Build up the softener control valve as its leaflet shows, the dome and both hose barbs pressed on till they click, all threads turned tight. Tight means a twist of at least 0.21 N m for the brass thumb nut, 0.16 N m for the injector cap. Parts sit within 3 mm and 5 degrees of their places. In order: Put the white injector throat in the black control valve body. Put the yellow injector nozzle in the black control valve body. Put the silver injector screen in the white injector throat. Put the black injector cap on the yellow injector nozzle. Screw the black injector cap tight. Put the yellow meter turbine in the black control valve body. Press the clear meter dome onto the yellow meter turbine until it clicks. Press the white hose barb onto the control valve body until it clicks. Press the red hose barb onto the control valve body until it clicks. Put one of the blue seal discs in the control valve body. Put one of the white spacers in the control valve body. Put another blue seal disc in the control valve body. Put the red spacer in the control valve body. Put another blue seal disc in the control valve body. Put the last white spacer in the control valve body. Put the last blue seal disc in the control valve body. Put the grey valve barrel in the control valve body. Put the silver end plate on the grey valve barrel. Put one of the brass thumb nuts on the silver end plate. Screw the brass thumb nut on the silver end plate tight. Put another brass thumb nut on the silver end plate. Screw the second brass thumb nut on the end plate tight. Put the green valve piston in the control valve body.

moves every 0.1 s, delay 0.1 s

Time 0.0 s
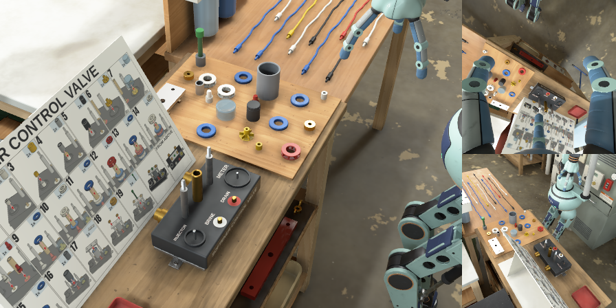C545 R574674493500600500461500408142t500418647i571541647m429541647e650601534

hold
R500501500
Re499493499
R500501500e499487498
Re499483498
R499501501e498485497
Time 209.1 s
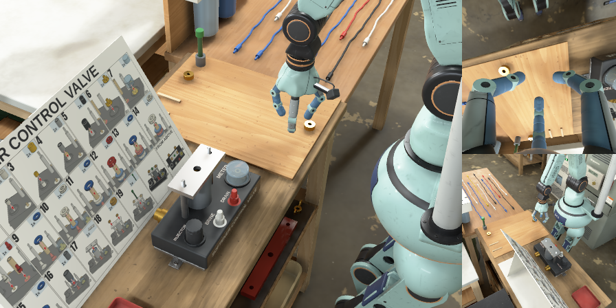C545 R539739520499600499406499465051t500467646i529517646m472516647e578600502

R521522533501488500500
R518522530501489499500
R512520522501493499500
R507516513501496500500
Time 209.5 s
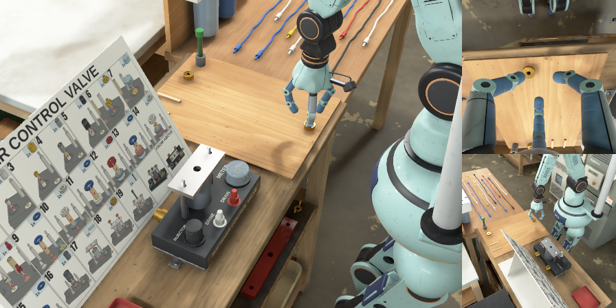C545 R548748534500600499414499449051t500467646i529517646m472516647e573605513

R503509506501498500500
hold
hold
R500507499t500505500i496498500m505497500
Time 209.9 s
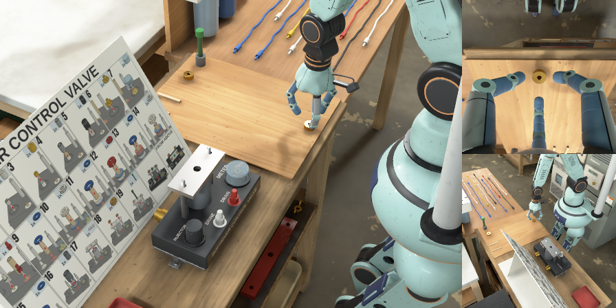C545 R550753537500600500416500445051t500467646i529517646m472516647e570608517

R501513499
R501514499i496498500
R500512500t500505500i496498500m505497500
R500509500i496498500m505497500
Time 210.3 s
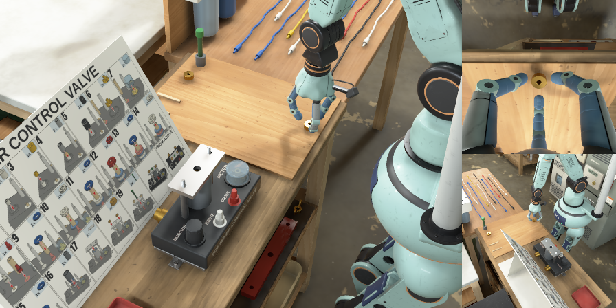C545 R550757537500600500416500446041t500471646i525515646m476514647e566611521

R500507500t500504500i496498500m505497500
R500504500t500504500i496497500m505497500
Rt500504500i496497500m505497500
Rt500504500i496497500m505497500
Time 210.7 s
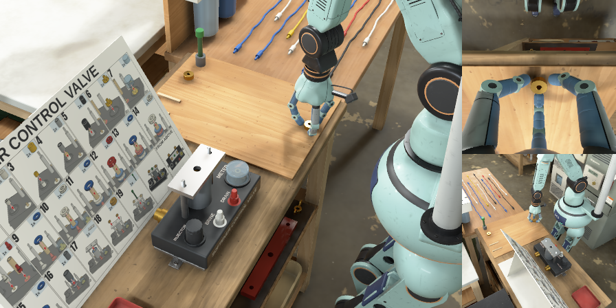C545 R550760537500600500416500446032t500476646i522513646m481511647e565613522

Rt500504500i496498500m505497499
Rt500504500i496498500m503498499
R500499500t500502499i497498499m504498498
R500496500t500507497i491495496m511494495
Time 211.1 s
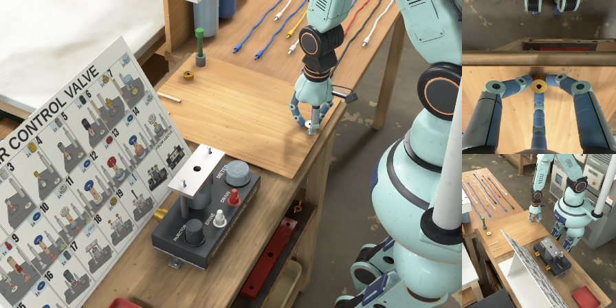C545 R550760537500600500416500446024t500480647i519511647m484509647e565613522

R500491500t500511494i485491491m516491490
R500486500t500509496i488494494m512493494
R499481498
R494477493500498500500m510493495
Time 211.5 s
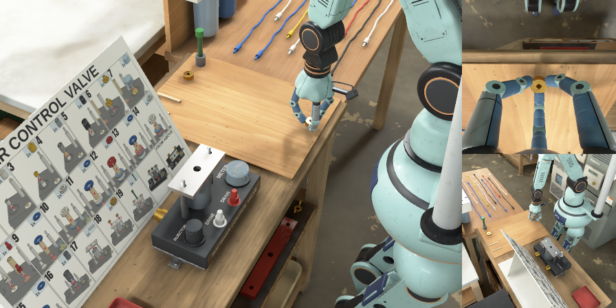C545 R550755537500600500416500445022t500480646i517510646m486509646e569609518

R487474486500495499500i490494495
R478473478500491499500m511493494
R471472471500488500500t500509496i488493494m513492493
R468475466499487500500t500511495i487492493m514491492
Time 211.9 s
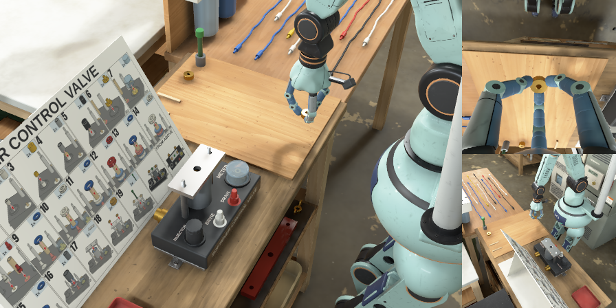C545 R545745531500600501420501440022t500480646i517510646m486508647e574604509

R467477464499486500500t500512495i485491492m516490491
R466479464499485500500m515490491
R466481464499486500500
R465483463499486501500t500512494i485492492
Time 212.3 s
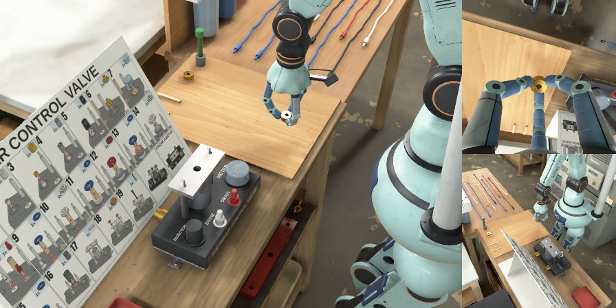C545 R531735516501600501434501424021t500480646i517509646m486508646e577600499

R464483463499486501500
R464484463499485500500
R464485463498485500500
R464486462498485500500
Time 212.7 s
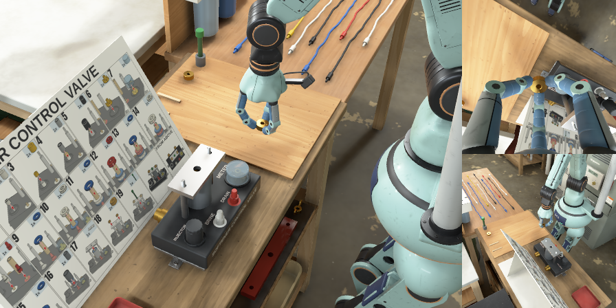C545 R516727500500600501452501412021t500480646i517510646m486508646e574601494

R464487463499485500500
R464488462499485501500
R464489462499486501500
R464490462499485500500
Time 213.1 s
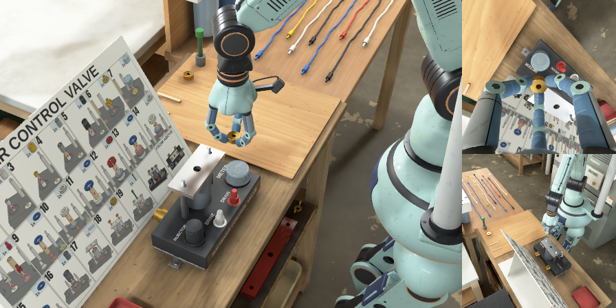C545 R499721482500600500475501403021t500480646i517510646m486508646e565605487

R464492462499485500500
R465495463500486501500
R468498466500487501500
R476504474499490500500
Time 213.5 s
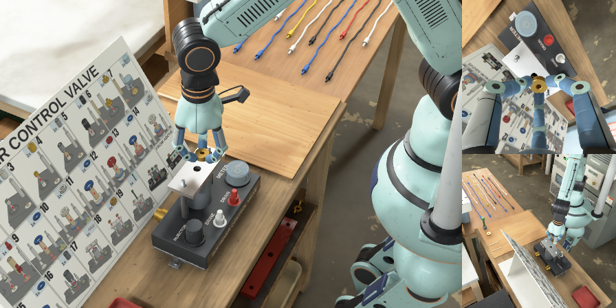C545 R483718465500600501497501400021t500480646i517510646m486508646e555611480

R485508484499494500500
R493506493499497501500
hold
hold
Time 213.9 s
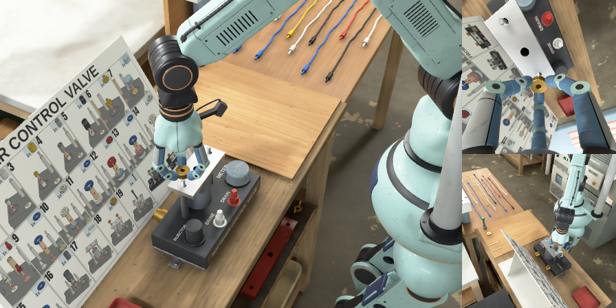C545 R478720459501600500505500400021t500480646i517510646m486508646e551615478

hold
R500503500i486491492m514489491
R500505500
R500506500
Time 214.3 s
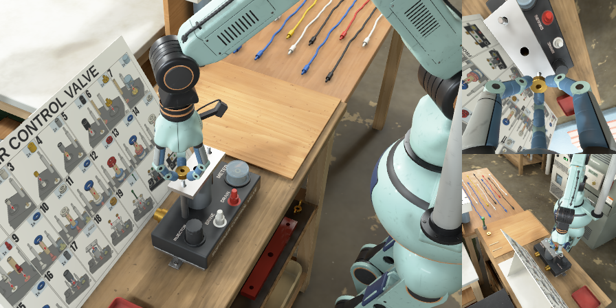C545 R478721459500600500505500400021t500480646i517509646m486508646e551615478

R500506500
R500506501t500509497i491494496m509493495
R500505501
R501504500
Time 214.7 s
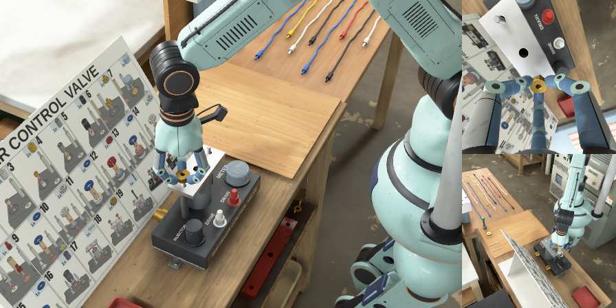C545 R478723459500600500505500400022t500480646i517509646m486508646e550616477

R501503500t500510495i489493494m511491493
Rt500509496i491494495m510492495
hold
hold
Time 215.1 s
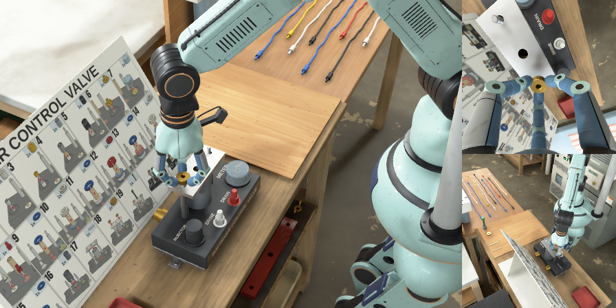C545 R478724459500600500505500400022t500480646i517509646m485508647e549616477

R500503500m510492494
R500506500500504500500
R500505501500522500500
R500502501500541500500t500510496i491493495m511492494
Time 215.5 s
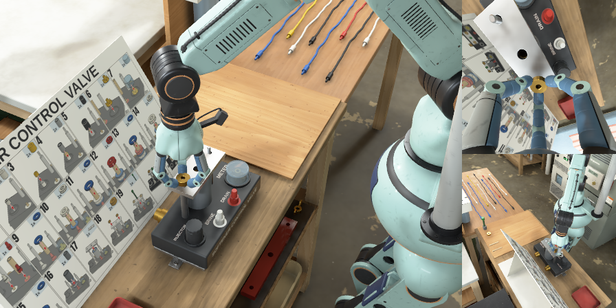C545 R478726459500600500503500400022t500480646i517510646m485508647e549616477

R500501502500550500500t500511495i488492494m512490493
R500501502500552500500t500512495i487491493m514489492
R500501502500553500500t500512494i486490492m514488491
R501501501500553499500
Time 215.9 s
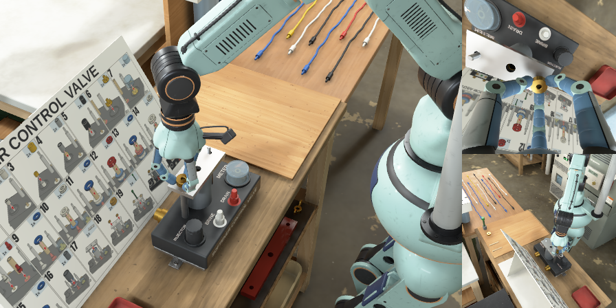C545 R478726459499600500440500420021t500481646i517509646m486508646e549616477

R501501501500552499500
R501501501500552500500
R501501501500552500500
R501501501500552500500
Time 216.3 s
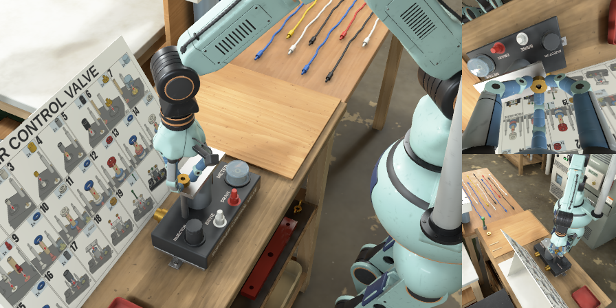C545 R478726460500600500400500496021t500480646i518509646m486508646e549616477

R501501501500552500500
R501501500500552500500i485492493
R501501500500552500500
R501501500500551500500
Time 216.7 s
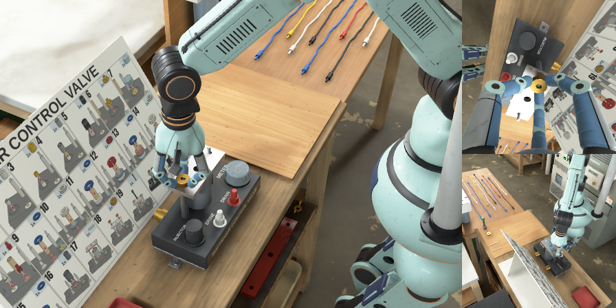C545 R478726460500600500426500568021t500480646i518509646m486508646e549616478

R501501500500552500500
R501501500500552500500
R501501499500551500500m512488492
R500501499500552500500
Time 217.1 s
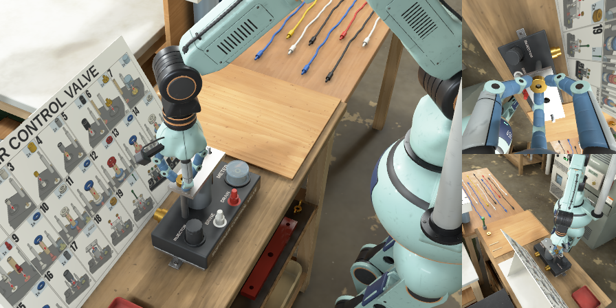C545 R479726460500600500485500599021t500480646i517508646m486508646e549616478

R500501499500552500500
R500501499500552500500
R500501499500552500500
R499501499500548500500
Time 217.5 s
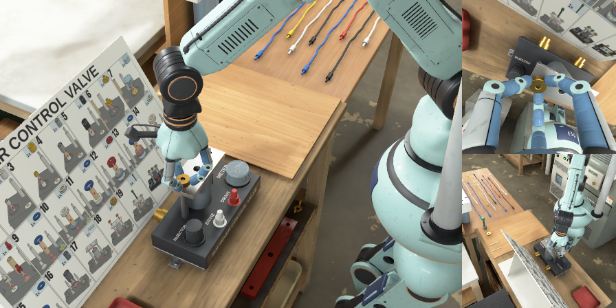C545 R479726459500600500566500575021t500480646i517508646m486507646e549616477

R499501500500531500500
R499501500500511500500
hold
hold
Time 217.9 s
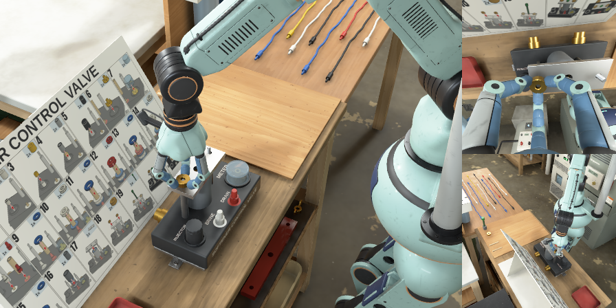C545 R479726459500600500589500545021t500480646i516509646m485507646e549616477

R500501500500497500500t500507497i493496497m507495496
R499501500500494500500t500499500i499500500m501500500
R498499501500492500500t500498500i502501500m498501500
R498498501500487500500t500497500i503501500m498501500
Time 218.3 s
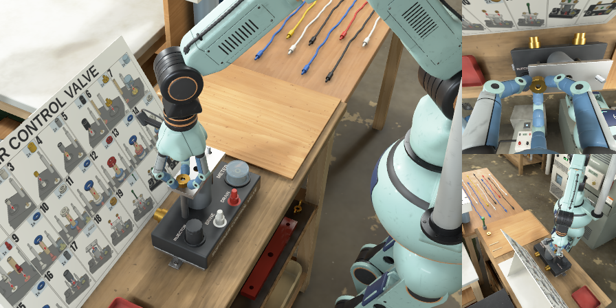C545 R479726459500600500587500549022t500479646i516510646m484507646e549616477

R498499500500471500500
R499499500500455500500t500499500
R500500500500447500500t500501500
R500500500500445501500
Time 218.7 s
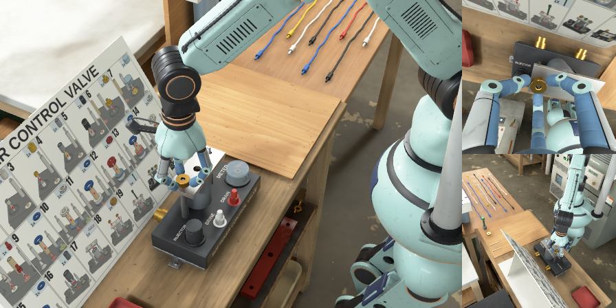C545 R478726459500600500560500580028t500476646i519510646m482508647e549616477

R500500500500445501500m501501499
R500500500500446500500
R500500500500446500500
R499500500500445500500
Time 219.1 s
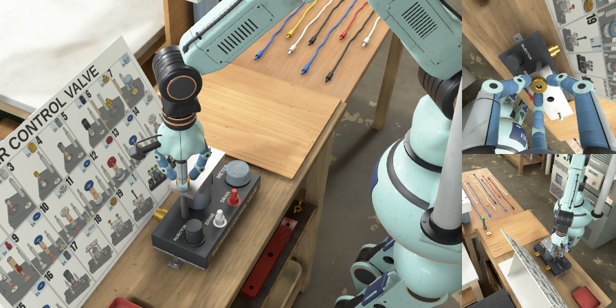C545 R478726459500600500473500596027t500477646i519511646m482509646e549616477

R499500500500445500500
R500500500500445500500m499500500
R500500500500446500500t500499500i501501500m497502500
R500500500500446500500
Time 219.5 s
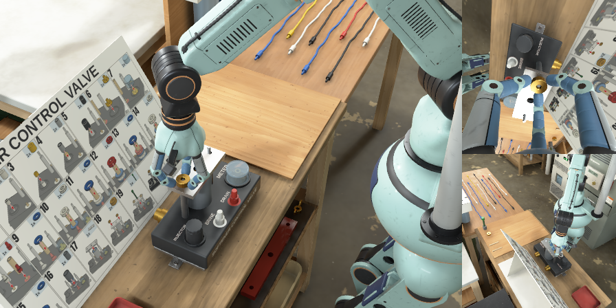C545 R478726459500600500416500554028t500477646i519511646m482509646e549616477

R500500500500445500500
R500500500500445500500m499501501
R500500500500446500500t500499501
R500500500500446500500i501501501m500501501
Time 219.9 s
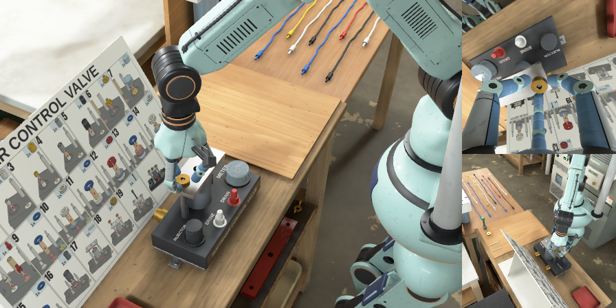C545 R478725459500600500403500475031t500477646i520511646m479511646e549616477

R500500500500446500500m500501500
R500500500500446500500
R500500500500445500500
R500500500500445500500
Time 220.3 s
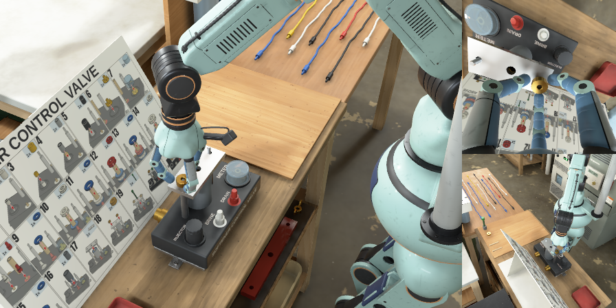C545 R478725460500600500461500408033t500476647i521512647m479512647e549616477

R500500500500446501500
R500500500500445501500
R500500500500445500500
R500500500500445500500
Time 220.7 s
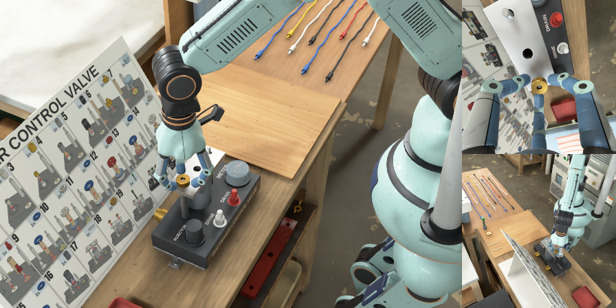C545 R478725460500600500531500405033t500476647i521512647m479512647e549616477

R500500500500446500500
R500500500500445500500
R500500500500446501500
R500500500500449501500
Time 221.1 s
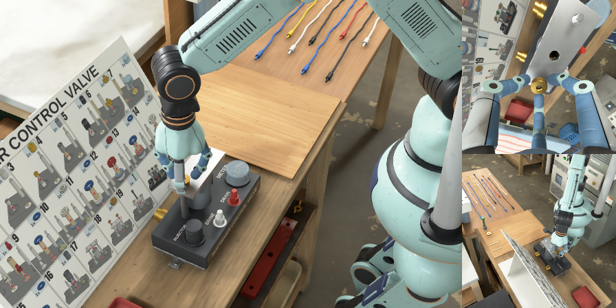C545 R478725460500600500591500458033t500476647i521512647m479512647e549616477

R500500500500468500500
hold
hold
hold
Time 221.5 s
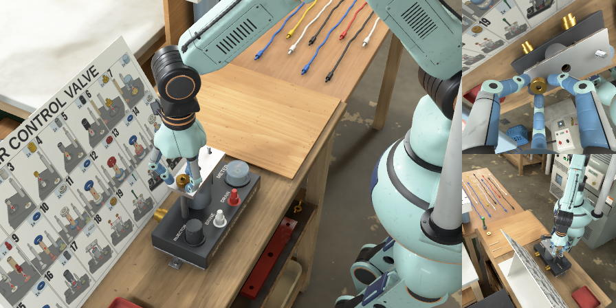C545 R478726460500600500600500505033t500476647i521512647m479512647e549616477

Rt500506500i495497500m504497500
hold
Rt500506500i495497500m504497500
Rt500501500i495497500m505498500
Rt500500499i495497499m500500499
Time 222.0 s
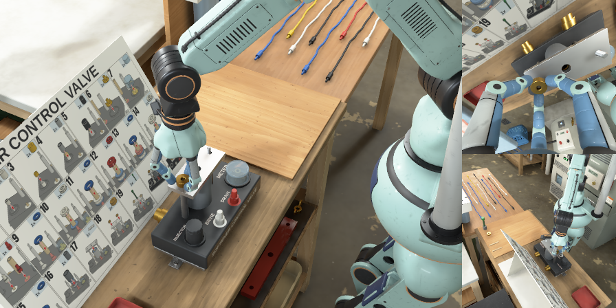C545 R478726460500600500600500505025t500480647i517510647m482510647e549616477

Rt500505498i496497498m505497498
Rt500511495i490494494m511494494
Rt500512495i488494493m513493493
R501500500500511500500m513493494
R501500500500532500500
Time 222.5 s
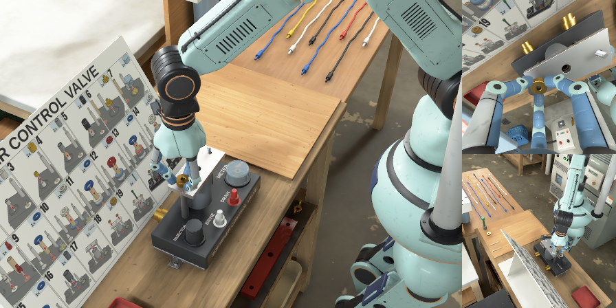C545 R478726460500600500600500503022t500481646i515509646m483510646e549616477

R500499500500547500500m511492494
R500499500500551500500t500512495i487494493m513491493
R500500500500552500500t500513494i485494492m514490492
R500500500500552500500t500514494i483493491m516489491
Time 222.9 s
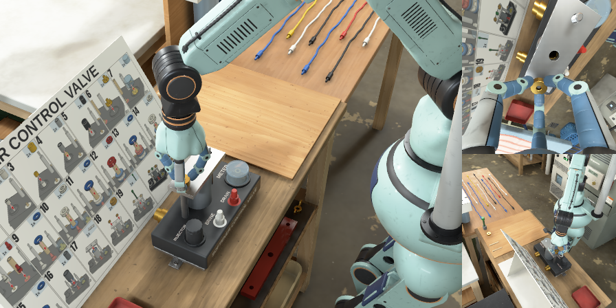C545 R478726460500600500579500439021t500482646i516508646m483510646e549616478

R500499500500552499500
R500499500500553499500m515488491
R500500500500553500500t500513494
R500499500500552500500
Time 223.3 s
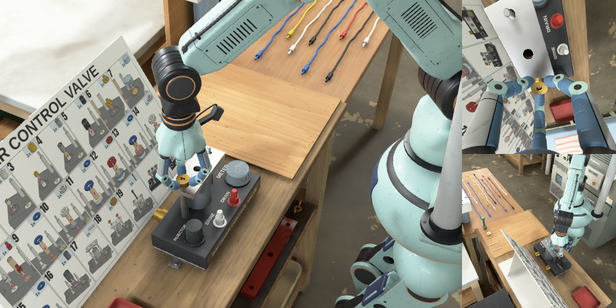C545 R478726460500600500504500400021t500482646i516508646m483511646e549616477

R499499500500552500500
R499500500500552500500
R499499500500553500500
R499499501500552500500
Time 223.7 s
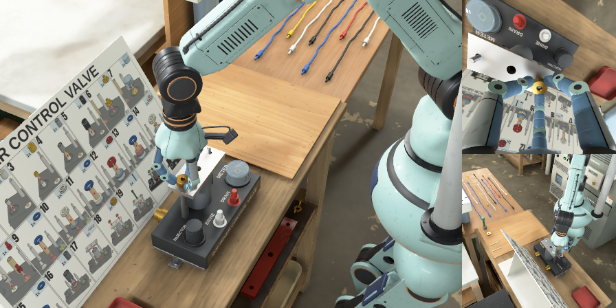C545 R478726459500600500440500420021t500482646i516508646m484511646e549616477

R499500501500552500500i482494491m515487491
R499499501500552500500
R499499501500552500500
R499500501500552500500
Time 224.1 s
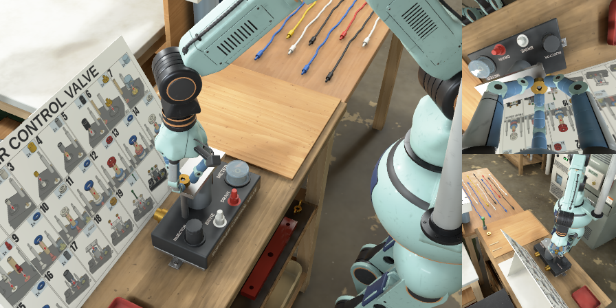C545 R478726459500600500401500487021t500482646i516508646m484510646e549616477

R499500502500552500500
R500499502500553500500
R500499502500552500500
R500500502500552500500
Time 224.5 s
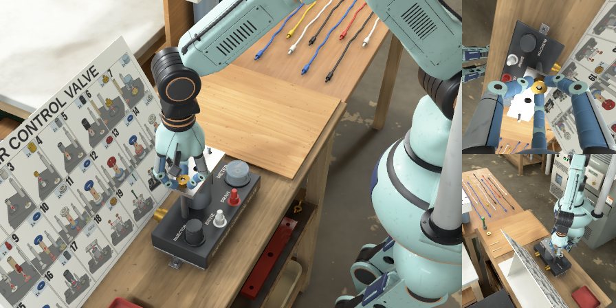C545 R478726459500600500420500560021t500482646i516508646m483510646e549616477

R500500502500553500500
R501499502500553500500
R501499502500552500500
R501500502500552500500i482495491m514487491
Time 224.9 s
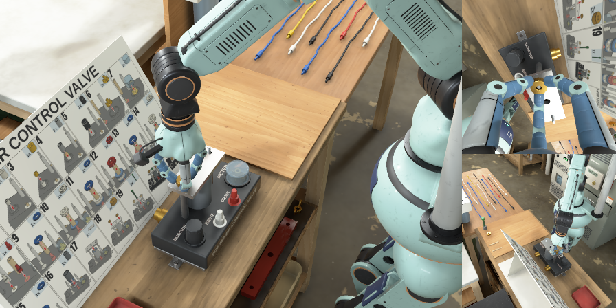C545 R478726459500600500486500599021t500482647i516508646m483510646e549616477

R501500501500552500500
R501499501500552500500
R502499501500552499500
R502500501500553499500
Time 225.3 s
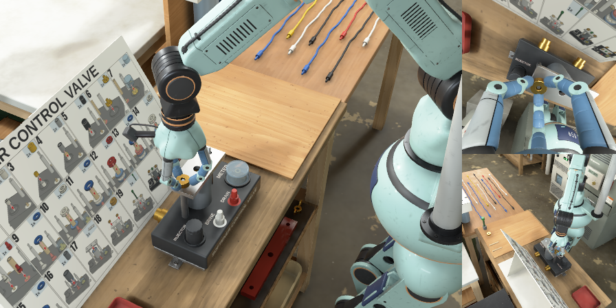C545 R478726459499600500560501580021t500482647i515509646m483509646e549616477

R501500500500541500500
R501499500500520500500
hold
hold
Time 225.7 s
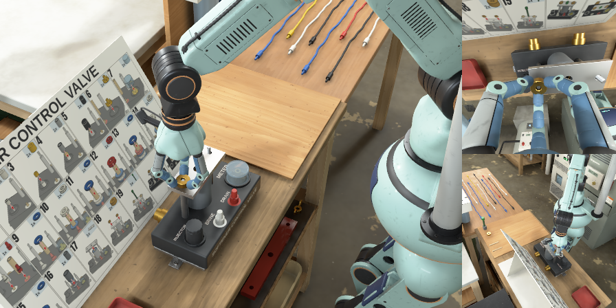C545 R478726460500600499590501544021t500482647i515509646m482509646e549616478

R501499500500497500500t500510496i487496494m512491494
R501499500500494500500t500503499i495498498m504497498
R501500500501492500500t500499500i501500500m499501500
R501500499501488500500t500497500i503501500m498502500
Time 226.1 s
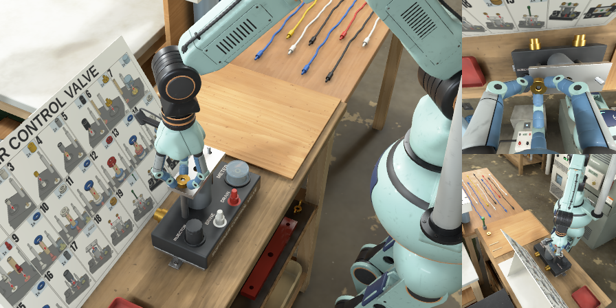C545 R478726460500600500587501549023t500481647i515509646m481509647e549616478

R501500499500472500500t500496500i504502500m497503500
R501500500500455500500m497502500
R500500501500447500500m499501500
R500500500500445500500i502501500
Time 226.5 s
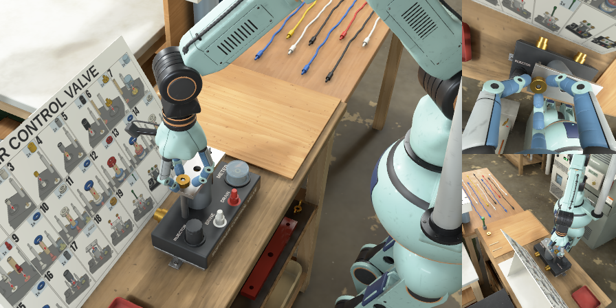C545 R478726459500600500553500585031t500477647i518511646m478511647e549616477

R499500500500445500500i502501500
R500500500500445500500
R500500500500445500500m500501500
R500500500500446500500i501500500
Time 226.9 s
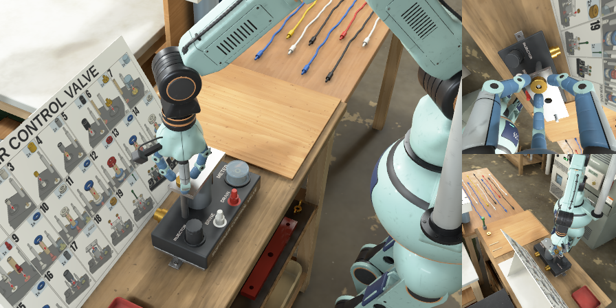C545 R478726460500600500474500597032t500476647i520512647m479511647e549616477

R500500500500445500500
R500500500500445500500
R500500500500445500500
R500500500500445500500
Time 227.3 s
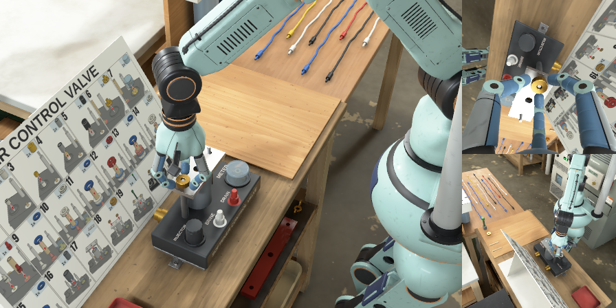C545 R478726459500600500412500547033t500476647i521512647m479512647e549616477

R500500500500445500500
R500500500500445500500
R500500500500445500500
R500500500500446500500
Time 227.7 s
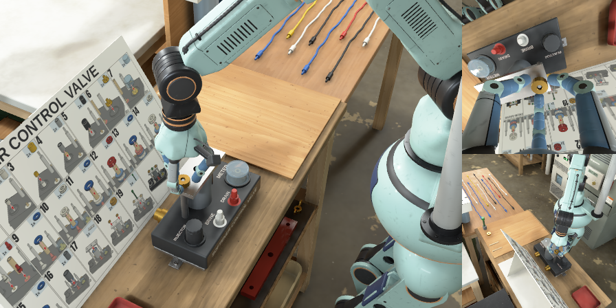C545 R478726459500600500406500467033t500476647i521512647m479512647e549616477

R500500500500446500500
R500500500500445500500
R500500500500445500500
R499500500500446500500
